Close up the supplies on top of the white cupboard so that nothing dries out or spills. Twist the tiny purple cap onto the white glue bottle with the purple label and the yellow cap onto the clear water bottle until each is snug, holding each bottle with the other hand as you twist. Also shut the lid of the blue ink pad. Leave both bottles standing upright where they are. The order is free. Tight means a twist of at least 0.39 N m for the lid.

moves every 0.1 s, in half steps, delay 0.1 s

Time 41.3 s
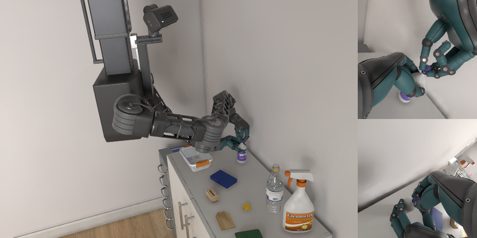C526 R564703593500600500567500426004t513536624i524554625m506557626r490543555e522650523 L566717591587546480478500402037t515482624i521431625m504428625r488428622e469698650

Rm499491496
Rt504515495i498494498
Rt502512496i498496498m500492496
Rt499503499i500499500m500497499
R500500500t497498500i501502500m500501500
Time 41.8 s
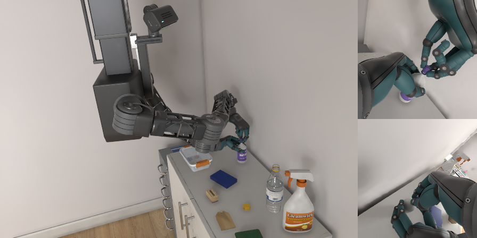C526 R564703593500600499564500423002t521538624i523552625m506557626r490543555e522650525 L566717591587546480478500402037t515482624i521432625m504429625r488429622e469698650

Rt497496500i501504500m500503500
Rt498495500i500506500m500505500
Rt497486500i500517501m500514500r500498504
Rt496485500i500514501m500511500r500497506 Lt502486498i500507499r500503499
Rt497493500r500497507
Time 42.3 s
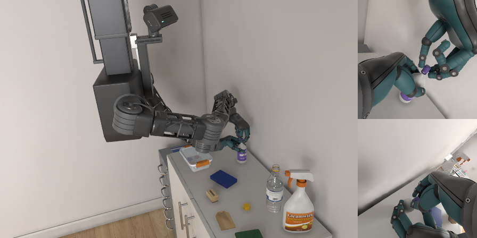C526 R564703593500600499564500423013t519532624i524558625m506561626r490543556e522650525 L566717591587546481478500402037t516482624i521431625m504429625r488429622e469698650

Rr500499506
Rt499502500
Ri499500500r500501503
Rt500501500
hold
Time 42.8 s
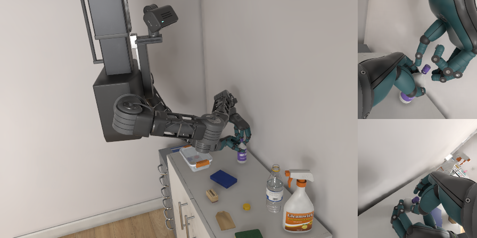C526 R564703593500600499564500423033t515523624i524570626m506571626r490540566e522650525 L566717591587546481478500402037t517482624i521431626m504429625r488430622e469698650

hold
R500482500e508478500 Lt500486498i499507498m501504499r500502500
R500464500e512462497
R500452498e514452493
R496452496e514450493
R486454491e513452485 L500496500
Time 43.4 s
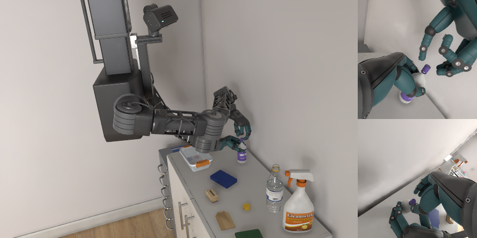C526 R564697592500600499564500423032t515523624i523570626m506571626r490540566e524643524 L566717591587546481478500402037t516482624i520431625m504429625r488430622e469698650

R479460487e511458481 L504490500
R475472483e509462478 L514490503t499487498r500503499
R475480483500502500500e507464478 L522494507
R485490487 L530498510
R494496496 L534500510
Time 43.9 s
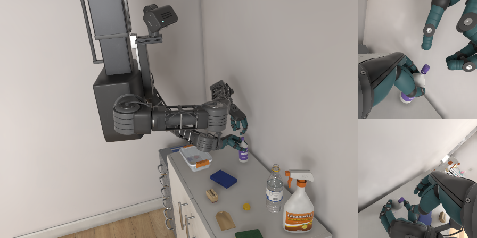C526 R559688589500600500564499423032t515523624i523570626m506571626r490540566e527632519 L568715592587546481478500402037t516482624i520431625m504429625r487430622e470698650

L532500510
L528502507
L516506505
L506508500
hold
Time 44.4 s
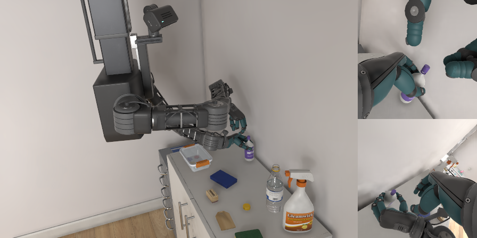C526 R558688588500600499563499422032t515523624i523570626m506571626r490540566e527631518 L576716594587546481478500402037t515482624i520431625m504429625r487430622e473697649

L500502500
hold
hold
R503482488500488500500t500488500i500512500m500511500e503472476 Lt500493499i500504499m500502499r500501500
R507460476500476500500e506442456 Lt499500500i500501500m500501500r500500501
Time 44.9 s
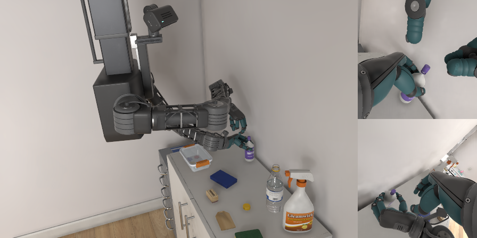C526 R558688588500600499564500423033t515523624i523571626m506571626r490540566e527631518 L576716594587545481478500402037t516482624i520431625m504429625r487430622e473697649

R516432463502472500500e503404444 Lt500502500i500498500m500498500r500498500
R516414459500474502500e495394442 Lt500504500i500496500m500495500r500496500
R514400453500474502500e487404435 Lt500509500i500485500m500489500r500486499
R515402449500474502500e484432429 Lt500521500i500475500m500480501r500481500
R513406443500474500500e478448419 Lt500523499i501469498m500473500r501476500
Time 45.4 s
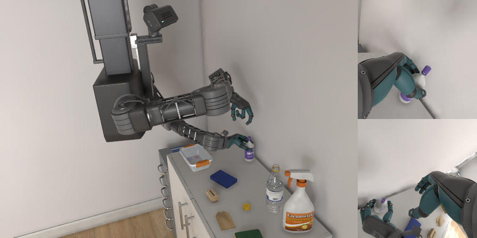C526 R562667578500600500581500441056t515511624i523582626m506582626r490540566e526610505 L576717594587546480478500402055t515490625i520420626m504420625r487420622e473697649

R509408436500474500500 L496500500t500518498i501479498m500478500r500481499
R508416428500472502500 L472494507m500487499r500488499
R504426422500470502500 L441490513m500495500r500492499e468506534
R498440414500466500500 L415484516500506500500e455504554
R495456408500462500500 L409478509500514498500e449500561
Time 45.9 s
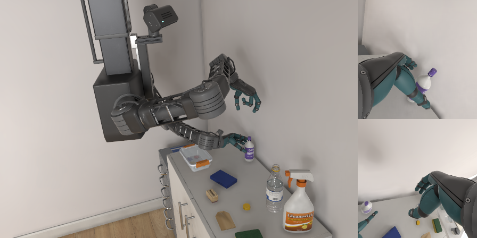C526 R564645559500600500593500464056t515511624i523582626m506582626r490540566e519600481 L568715596587546480478500403096t515512623i521394624m504394625r488395622e469697652

R493478402500460502500 L419470486500526496500e457494558
R489500399500458502500 L436464459498534496500e476490545
R485522403500458500500 L465460432498540496500e501490524
R483542409500458500500 L490460417498542496500e520492507
R482560417500460502500 L511462410498542496500e534492494
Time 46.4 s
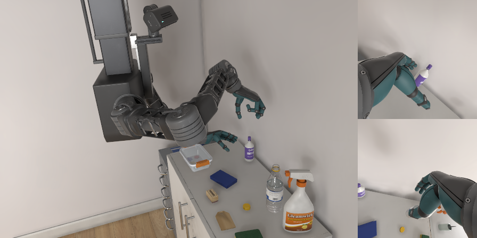C526 R562644534500600500600500501056t515511624i523582626m506582626r490540566e501605452 L551706585579543456451500413096t515512623i521394624m504394625r488393621e461696665

R482572425500460502500 L523466409496540496500e543490484
R483580435500460500500 L535468410496538496500e551488481
R485588441500462500500 L543472410496538498500e557486477
R485594449500464500500 L551474412496540498500e561480477
R486598453500466500500 L556476415496540496500e563474475
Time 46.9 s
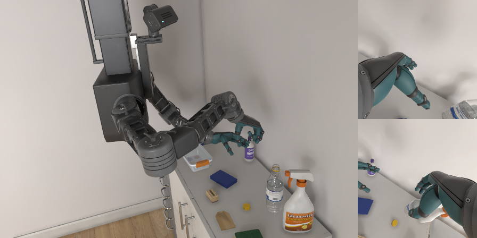C526 R558664515500600500593500537056t515511624i523582626m506582626r490540566e479618436 L558698560560539430424500435096t515512623i521394624m504394625r488393621e473693660

R488600461500466500500 L558478419496540496500e565470475
R490602465500466500500 L556480421496540498500e567464475
R489604471500466500500 L546478428494536498500e561462477
R491606476500466500500 L533478440496530500500
R493608482500466500500 L516488465498518500500
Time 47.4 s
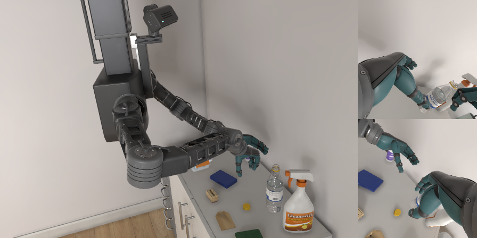C526 R555691506500600500577500563056t515511624i523582626m506582626r490540566e469624432 L571692539533534412406500465096t515512623i521394624m504394625r488393621e490685654

R495608486500468500500
R497600490500472500500 L500502500500502500500
R498586492500474500500
R500568496500480500500
R498550498500486500500
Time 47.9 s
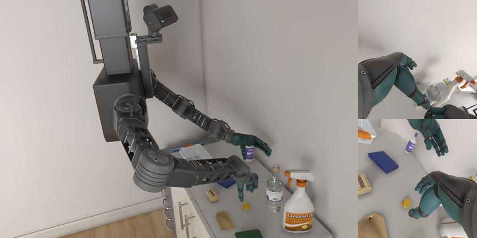C526 R554717503500600500558500581056t515511624i523582626m506582626r490540566e475630434 L572691536528534410404500470096t515512623i521394624m504394625r488393621e494682652

R498526500500492500500
R500508500
hold
hold
hold
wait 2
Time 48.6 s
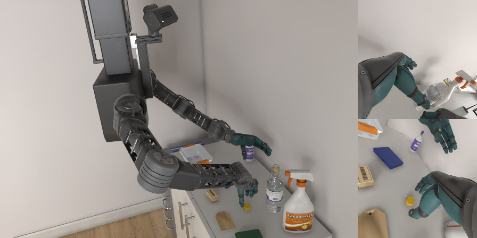C526 R554722503500600500554500584056t515511624i523582626m506582626r490540566e477632435 L572691536528534410404500470096t515512623i521394624m504394625r488393621e494682652

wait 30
R504520508t500513500i500489500m500488500
R507538514
R507542514t500512500i500488500m500487500
R504534506t500510500
R502528500t500503500i500494500m500494500
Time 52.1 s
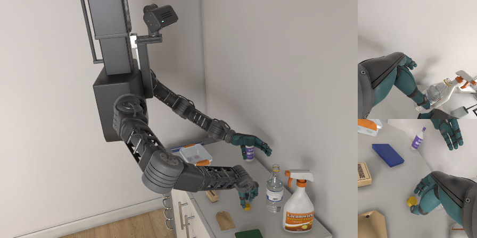C526 R555728505500600500554500584032t515523625i523571626m506570626r490540566e481634437 L572691536528534410405500470096t515512623i521394624m504394625r488393621e494682652

R500524498t500504500i500495500
R500516500t500506499i500496499m500496499
Rt500509498r500500498
Rt501511497i499496498r500500497
Rt501512497m500497499r500500497
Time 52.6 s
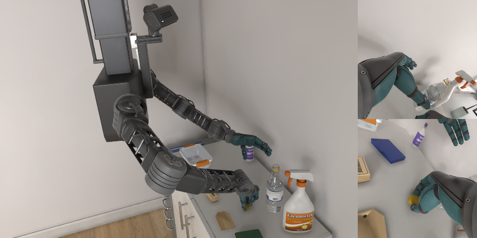C526 R555732506500600500554500584025t515526625i524566626m506564625r490540566e482636438 L572691536528534410405500470096t515512623i521394624m504394625r488393621e494682652

Rt501513497i499495499m500496498r500500497
Rt501514497i499494499
Rt501515496i499493499m500495498r500501498
Rt501516496
Rt502517495i499492498m500494498
Rt502518495
Rt502519495i499491498m500493498r500500499
hold
Rt502521494i498490497m500492497
hold
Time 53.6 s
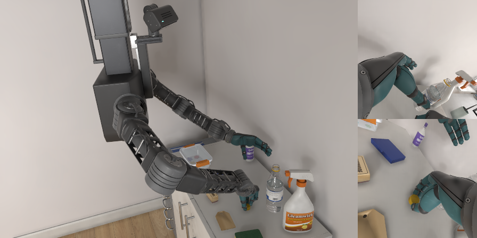C526 R555732505500600500554500584024t515527624i524567625m506565625r490542560e482636438 L572691536528534410405500470096t515512623i521394624m504394625r488393621e494682652

Rt503522493i498488497m500490497r500500499
Rt503524492m500490496
Ri498487496r500501498
Rt503526491m499489496
Rt503527491i498486496
Rt503528490m500488495r500500499
Rt504529489i497485495m500488495
hold
R496506500t504527490r500501499
hold
Ri498485496m500489496
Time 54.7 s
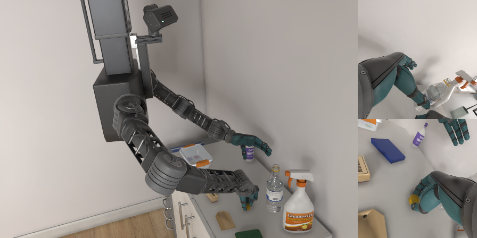C526 R555732506500600500554500584023t515528624i524567625m506564625r490543557e482636438 L572691536528534410405500470096t515512623i521394624m504394625r488393621e494682652

hold
R496488500500498500500t503526491i498486496 L504508492500504500500
R496462500500496500500 L513520477500510500500
R486436493500488500500t502524492 L520534457
R473420485500476500500t501518494i499489497m500490496 L521546443
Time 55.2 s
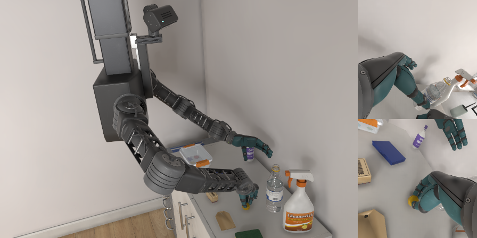C526 R555729506500600500553500585015t516533623i523564625m506562625r490543556e481635437 L573693534525534409404500474096t515512623i521394624m504394625r488393621e495682650

R457412476500468500500t501516495i499490498m500491497 L513548437500496500500e494518424
R451406473500468502500t501514495i499492498m500493497 L509542442500490500500e490516423
R459396472500470502500t501512496i499494498m500495498r500500499 L506526460e489512443
R471390472500470502500t501508498i499496499m500497499 L505510482500496500500e493506472
R493390480500466502500t501505499i500498499m500498499 L502502498e498502494
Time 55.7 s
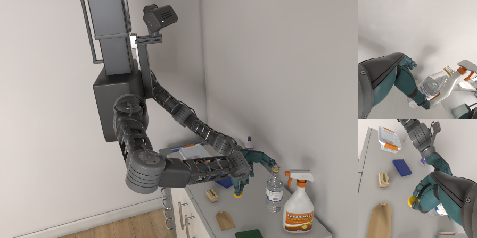C526 R545705499500600500530500595015t515531624i524563625m506561625r490543556e468628431 L577703519527534410404500471096t515512623i521394624m504394625r488393621e494685633

R519394487500462502500t501503499m500499499r500500501
R548402494502460502500t500502500i500499500r500499502
R572414502500460502500m501500500r500499503e591486529
R588432511500458500500t500506499i499497500m500498500e610484544
R597448515500456500500i499497499r499500500e619486562
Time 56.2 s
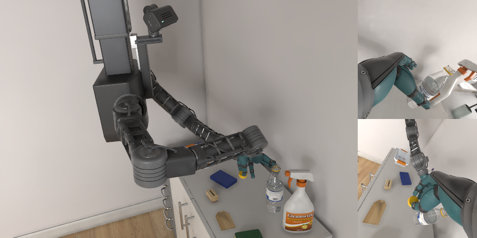C526 R552679496500600500497500600017t515531624i524563625m506561624r490542557e476624434 L577703519528534410404500470096t515512623i521394624m504394625r488393621e493685632

R601468517500454500500t501504499i499498499m500499500r500500499e624492578
R601482521498452500500t501502499i500499499r500499500e621492594 L500500500
R585498520498454500500t500501499m500501500r500499502e605496598
R567510515498456500500t500500499i500499500r500499503
R542524508498464500500t500502500m500500499
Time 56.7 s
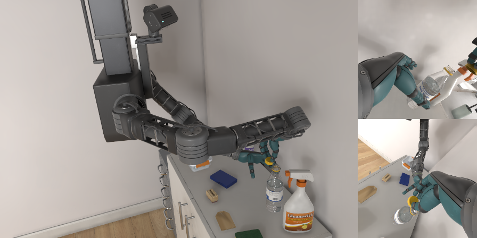C526 R577671501500600501456499590017t515530624i524563625m506561625r490541558e506622455 L577703519528534410405500470096t515512623i521394624m504394625r488393621e493686632

R518530505498476500500t501507498i499497499m500497499
R504524500498488498500t501512497i499495498m500495498r500501498
R500512498
Rt501510497r500501497
Rr500501498
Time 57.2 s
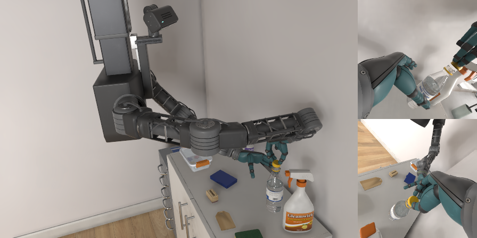C526 R583676503500600500439500580016t515531624i523563625m506562624r490542559e515624466 L577703519528534410404500470096t515512623i521394624m504394625r488393621e494686632

Rm500496499r500501498
hold
hold
hold
hold
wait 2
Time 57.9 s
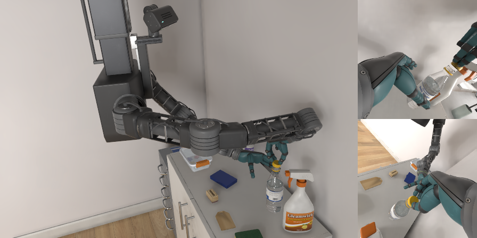C526 R583676503500600500440500580017t515531624i523563624m506562625r490543556e514624465 L577703519528534410404500470096t515512623i521394624m504394625r488393621e494686632

hold
Rt501509498i500496500
hold
hold
Rt501506498i499497499m500498499
Rt501505498i499498499
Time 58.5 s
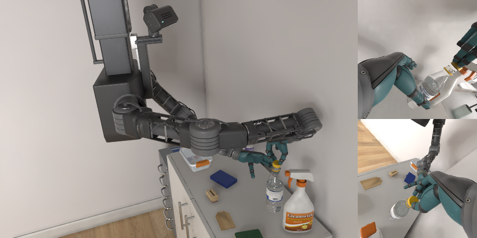C526 R583676503500600500440500580016t515531624i524563625m506561625r490543556e514624465 L577703519528534410404500470096t515512623i521394624m504394625r488393621e494686632

Rt501503499i499499499m500500499r500499501 L500500498
Rt501502500r500499502 L507504472
Rt501504499m500499500r500499503 L517510439e519474437
Rt501509498i500496499m500497500r500500501 L522512423e532458426
R502500498t501512497i500495499m499495499r500500499 L524510431e532452430
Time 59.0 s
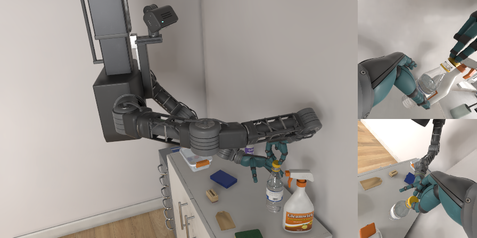C526 R583676502500600500440500580017t515530624i523563625m507562624r490542559e514624465 L579705511528534410404500471096t515512623i521394624m504394625r488393621e495684626

Rt501511497r500501498 L517512449e523460441
Rt501509498i499496499m500496499r500501498 L510508460e516466453
Rt501506498i499497499m500498499 L507504476e509478472
Rt501504499i499499499m500499499
Rt500502500i500499500r500499501
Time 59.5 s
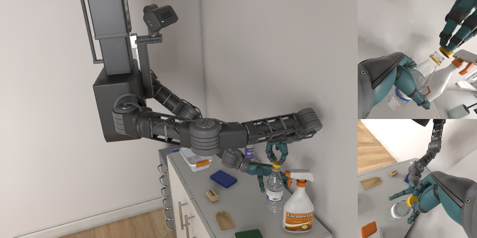C526 R583676502500600500440501580016t515531624i524563625m506561625r490543556e515624466 L583706500528534410404500471096t515512623i521394624m504394625r488393621e501674612

Rt500503499r500499502
Rt501506498i500497499m500498499
Rt501504499i500498500m500499500 Lt500496501i500503501m500502500r500503500
Lt500483501i500516501m500512500r500512500
Rt501507498i499497499m500498499r500500499 Lr500512500
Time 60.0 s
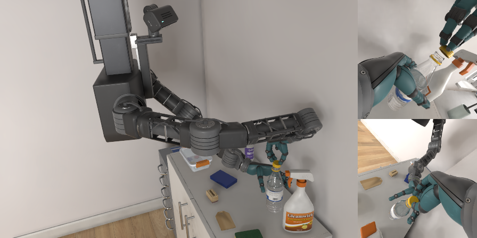C526 R583676503500600500440500580017t515530624i524563625m506562624r490542558e515624466 L583707500528534410404500471096t516510624i521396625m504395625r488396622e501674612

Rt500506499i499497499 Lt499488500i500511500m500512500r500512500
Rt500505499m500497500 Lt499488500i500511500m500512500r500512500
Rt501506499 Lt500486500i500513500m500512500r500512500
Rt501505499m500498500 Lt500488500i500512500m500512500r500512500
Rt501503499r500500501 Lt501500500i500501500m500508500r500507500
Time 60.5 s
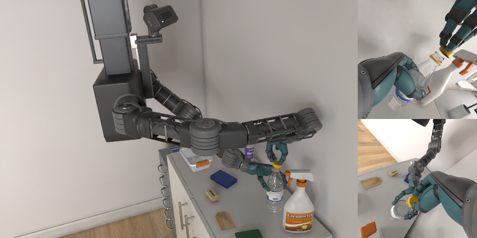C526 R583676502500600500440500580017t515530624i524563625m506561625r490542557e515624466 L583707500528534410404500471056t515488625i521418626m504416625r488416622e501674612

Ri500498500m500499500r500500502 Lt501485498i500508499m500501499r500502500
Rt500502500i500499500r500499503 Lt502469494i500514498m500503499r500503500
Rt500502500m500501500r500499503 Lt503460490i499519497m500506498r500504499
Rt500501500r500499503 Lt502464490i499520496m500508498
Rr500499503 Lt502463490i499524495m500512498
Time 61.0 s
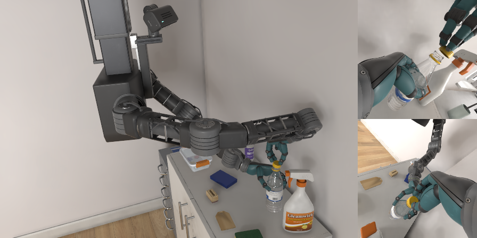C526 R583676502500600500440500580017t515530625i524563625m506561625r490541561e515624466 L583707500528534410404500471052t515485624i521419625m504417625r487416622e501674612

hold
Rr500500502 Lr501506500
hold
R500500502498500500500
R498502506492500496500r500500501
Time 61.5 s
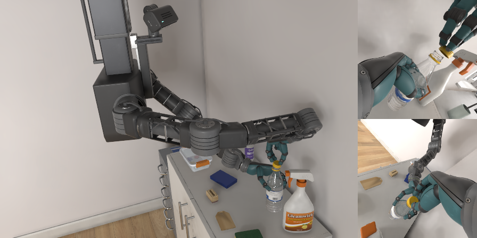C526 R583676502500600500440501580018t515530625i524563625m506562625r490541564e515624466 L583707500528534410404501471052t515485624i521419625m504418625r488416622e501674612

R498502508488500491500
R498502508486500491500
R497502510484500491500
R497502512485500489500
R498502508487500489500
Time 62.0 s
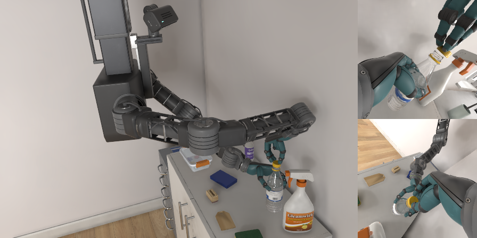C526 R582677504508599488440514579018t515530625i524563625m506562625r490541565e513622464 L583707500528534410404500471052t515485624i521419625m504418625r488416622e501674612

R498502506488500491500
R498502506492500496500
hold
R500500500
hold
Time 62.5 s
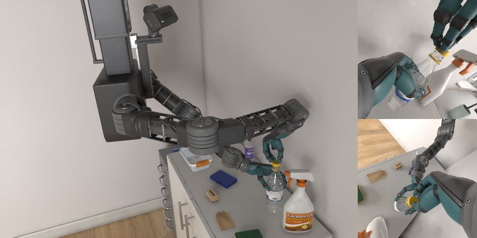C526 R582677505513597481441523577018t515530625i524563625m506562625r490541565e512621462 L583707500528534410404500471052t515485624i521419625m504418625r488416622e501674612

hold
R500502500
R500504500
R500508502 Lt501464490
R500512502
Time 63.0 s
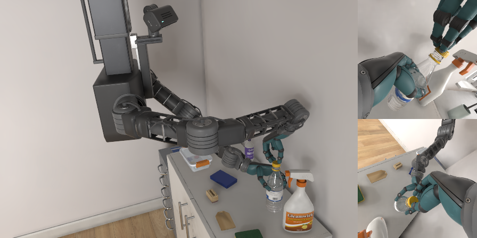C526 R582678505513597481441523577018t515530625i524563625m506562625r490541565e512621462 L583707500528534410404500470052t515485624i521419625m504418625r488416622e501674612

R500510500
hold
hold
Rt500500499i500499500
Rt500499500i500502500m500502500
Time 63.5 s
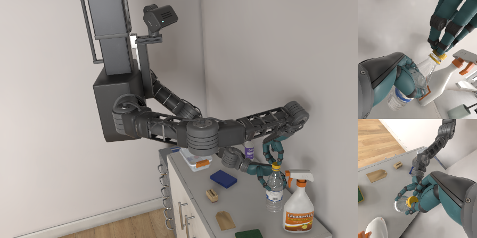C526 R582679505513597481441523577018t515530625i524563625m506562625r490541565e512622462 L583707500528534410404500470052t515485624i521419625m504418625r488416622e501674612

Rt500494500i500507500m500507500r500500501
Rt500490500i500511500m500512500
Rt500490500i500510500m500511500
hold
hold
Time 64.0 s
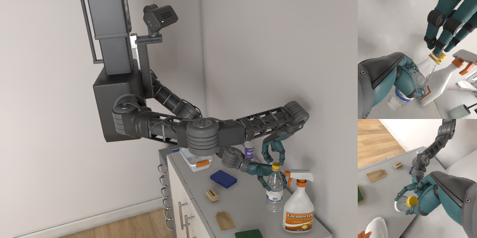C526 R582679505513597481441523577039t515520624i524574625m506574625r490541566e512622462 L583707500528534410404500470052t515485624i521419625m504418625r488416622e501674612

hold
hold
Lt500464490
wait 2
R502500498502500502500
R502502494508500506500
R502502492514500509500
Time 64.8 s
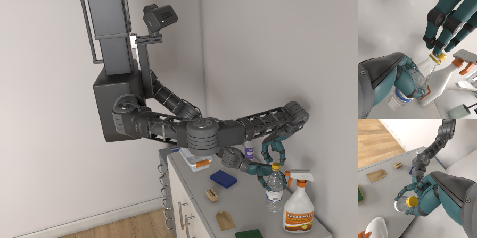C526 R582679505513597481441523577042t515518624i524575625m506575625r490541566e512622463 L583707500528534410404500470052t515485624i521419625m504418625r488416622e501674612

R502504492517500511500
R504508494519500511500
R504512494517500511500
R502512496514500509500
R500508498508500506500
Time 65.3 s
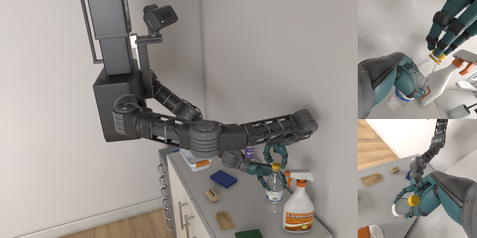C526 R583681504503600496440505580042t515518624i524575625m506575625r490541566e514626465 L583707500528534410404500470052t515485624i521419625m504418625r488416622e501674612

hold
hold
Rt500503500i500497500m500498500
Rt500513500i500488500m500488500
Ri500488500
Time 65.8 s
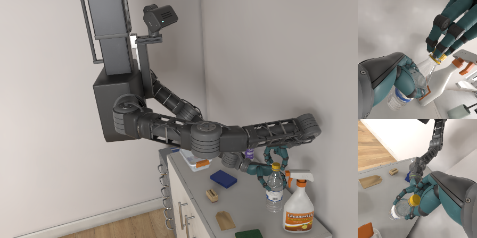C526 R583682504500600500440500580041t515519624i524575625m506575625r490541566e515627466 L583707500528534410404500470052t515485624i521419625m504418625r488416622e501674612

Rt500511500m500489500
Rt501507497i499498498m500499498
Rt503522492i498492496m500494495r500500497
Rt504534485i498485494m499487492
Rt504532487i498484495r500500497
